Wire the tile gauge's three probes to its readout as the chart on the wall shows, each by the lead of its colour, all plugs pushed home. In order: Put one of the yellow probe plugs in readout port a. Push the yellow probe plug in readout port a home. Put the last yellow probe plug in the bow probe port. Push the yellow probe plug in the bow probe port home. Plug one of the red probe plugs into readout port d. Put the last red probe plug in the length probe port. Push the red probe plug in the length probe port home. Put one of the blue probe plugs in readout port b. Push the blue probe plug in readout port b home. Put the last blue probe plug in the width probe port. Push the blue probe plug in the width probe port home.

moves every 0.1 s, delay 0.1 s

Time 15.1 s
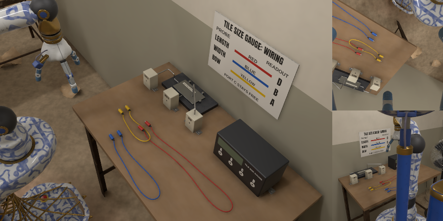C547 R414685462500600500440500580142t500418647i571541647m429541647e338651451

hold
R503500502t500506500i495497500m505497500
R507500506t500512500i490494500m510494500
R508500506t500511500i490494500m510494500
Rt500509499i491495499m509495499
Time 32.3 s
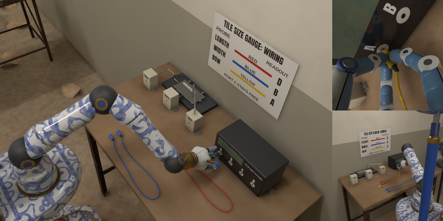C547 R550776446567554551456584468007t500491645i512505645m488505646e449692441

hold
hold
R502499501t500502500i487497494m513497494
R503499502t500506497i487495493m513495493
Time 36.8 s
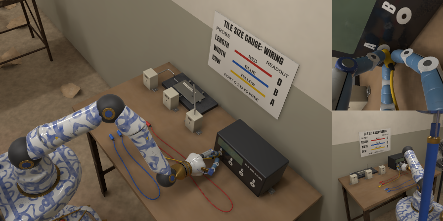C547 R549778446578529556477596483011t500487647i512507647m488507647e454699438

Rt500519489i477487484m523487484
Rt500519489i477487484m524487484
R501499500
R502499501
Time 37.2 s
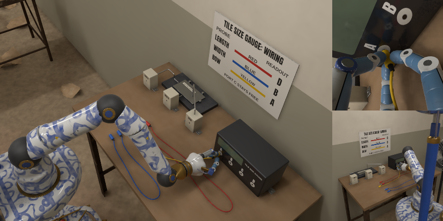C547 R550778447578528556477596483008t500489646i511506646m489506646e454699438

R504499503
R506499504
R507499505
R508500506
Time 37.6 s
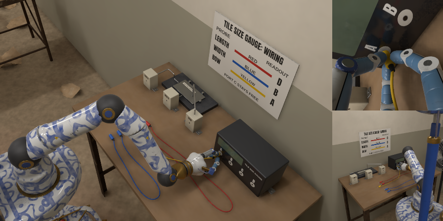C547 R550777447578529556477596483008t500490646i511507646m489507646e454699438

R508500506
R508500507
R506500505
hold
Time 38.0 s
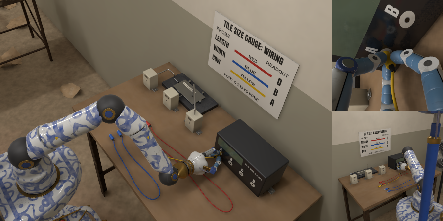C547 R551777448578529556476596483008t500490645i511507646m489507646e454700439

R503500502
R501501501
R501501501
R501500501
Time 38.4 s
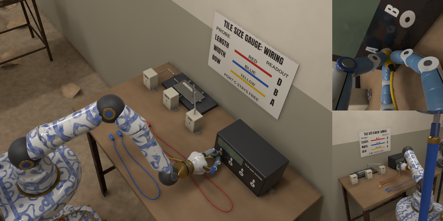C547 R551777448578529556477596483008t500490646i511507646m489507646e454699439

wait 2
Rt500515491i479488486m521488486
Rt500505496i490494493m510494493
Rt500493500i503502499m497502499
Rt500489501i507505501m492505501
Rt500489502i508505502m491505502
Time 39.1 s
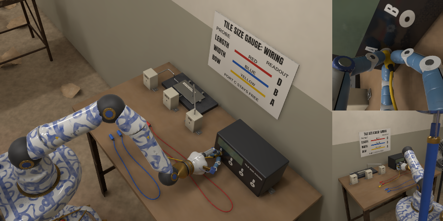C547 R551777448578529556477596483013t500486645i513507645m487507645e454699439

Rt500494501
Ri502501500m498501500
hold
R497500498
R492499494
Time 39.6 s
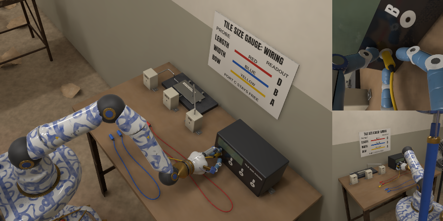C547 R551777448578529556477596483029t500478647i519511646m481511646e454699439

R487496490498500502500
R483492487496500505500
R482488489494500508500
R486482491493500511500
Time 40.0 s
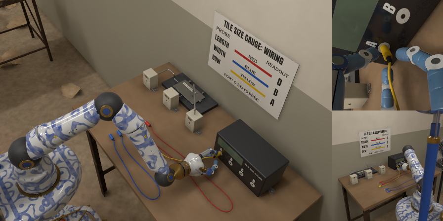C547 R546776444577533555474595481028t500478647i519511646m481511646e451695438

R488478493492499513500
R490477493491499513500
R492482494492500510500
R496491497
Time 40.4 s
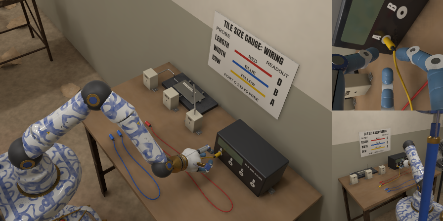C547 R541768440570550551459586471029t500478647i519511646m481511646e443683439

R499498499499500502500
hold
hold
R492500507500498500500
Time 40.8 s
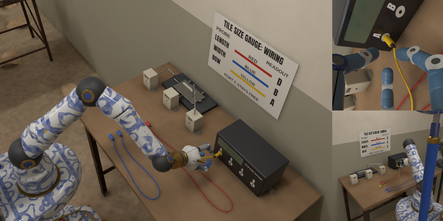C547 R540766439568556548455583468029t500478647i519511646m481511646e441680439

R483501513500496500500
R479501516500490500500
R479502516500484500500
R480502515500481500500
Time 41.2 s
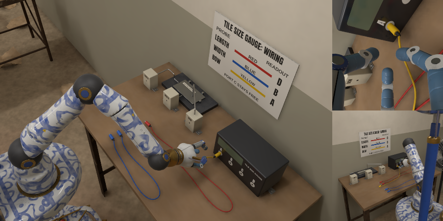C547 R534766444564555553457583465029t500478647i519511646m481511646e439679440

R480502515500480500500
R480502515500480500500
R479502515500480501500
R479502515500480501500
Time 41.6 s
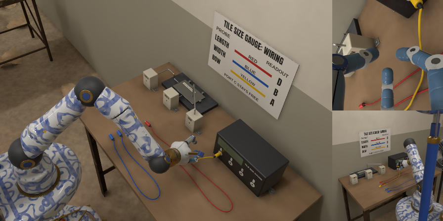C547 R525767451548556568469583454029t500478647i519511646m481511646e440679438

R480502516500480500500
R480502516501480500500
R480502516501480501500
R480502515500480501500
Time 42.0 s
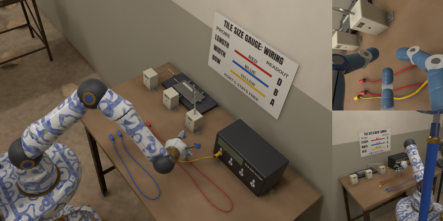C547 R516768458527556578483583447029t500478647i519511646m481511646e442681437

R480502515500481500500
R480501516500481500500
R479502516500480500500e505510507
R480503517500480501500e505511509
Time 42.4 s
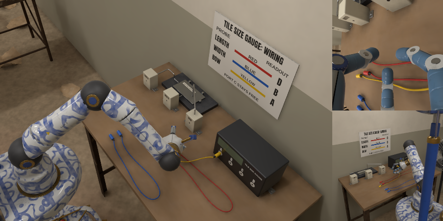C547 R506769464505556583497583444029t500478647i519511646m481511646e444684438

R480503517501481501500
R480503516501481500500
R480503516500481500500
R480504517500481500500
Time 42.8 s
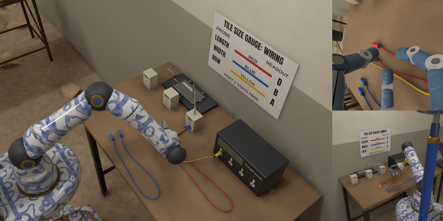C547 R497770471481556581513583446029t500478647i519511646m481511646e446688441

R480504517500480500500
R480504517500480500500
R480505517500481501500
R480506517500481501500
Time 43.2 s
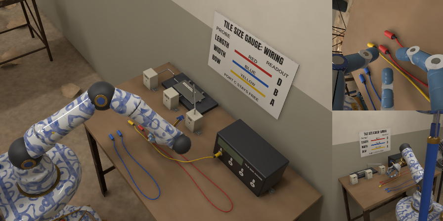C547 R488772478459556572528583451029t500478647i519511646m481511646e447691446

R480506517500481500500
R479507518500483500500
R477508519500485500500
R477509518500491500500e495498508
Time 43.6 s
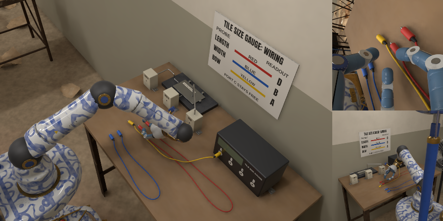C547 R479775485441556558540583460029t500478647i519511646m481511646e447696451

R478509516
R486505509
R494502504
hold
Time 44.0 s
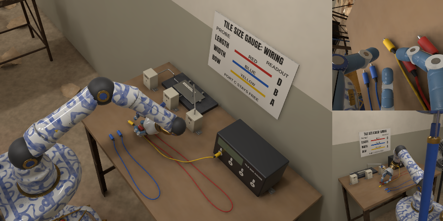C547 R470778491437556554543583464029t500478647i519511646m481511646e445694455

hold
R491504508
R482509515
R480513515
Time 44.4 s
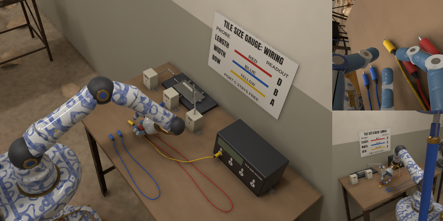C547 R469779492437556554542583463029t500478647i519511646m481511646e444694455

R486514510
R493510505
R497504502
hold
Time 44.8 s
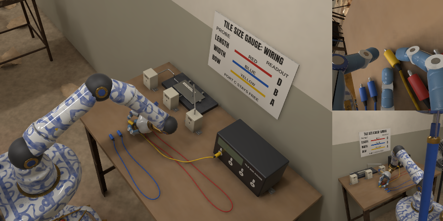C547 R463784497437556554543583464029t500478647i519511646m481511646e442694458

hold
Ri500501501
Rt500503500i498500501m502499501
Rt500505500i496498500m504498500
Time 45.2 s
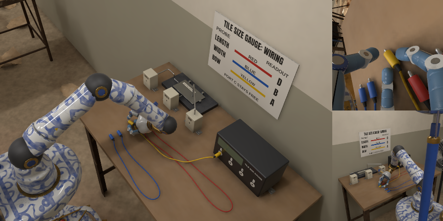C547 R462784497437556554543583463028t500478647i519511647m481511646e442694459

R500501500t500505500i495498500m504498500
R500501500t500505500i495497500m505497500
R500501500t500505500i495497500m504498500
R500502500t500505500i495497500m505497500
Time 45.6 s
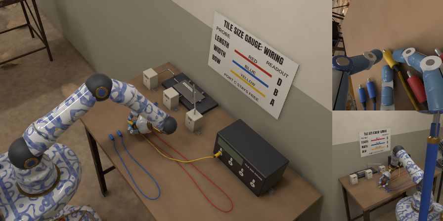C547 R462785497437556554543583463017t500484647i514508647m485508647e442694459

R500502500i498499499m501499499
R500502500t500502498i495498497m505498497
Rt500504497i491496495m509497495
Rt500505497i490496495m510496495
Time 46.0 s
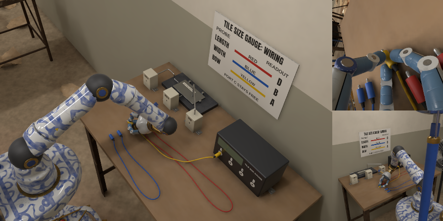C547 R462786497437556554543583463010t500489645i513505646m487505646e443695459

Ri490497495
R500500500t500502499m510497496
hold
R500498500
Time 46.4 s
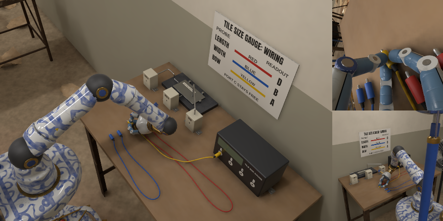C547 R462786497437556554543583463007t500491644i512504646m487504646e443695459

R500496500
R500494500
R500492500m510498495
R500489500
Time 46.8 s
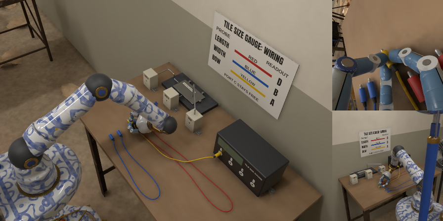C547 R463784497437556554543583463007t500491644i512504646m487504646e442694458

R500485500
R500482500
R500483500
R500489500
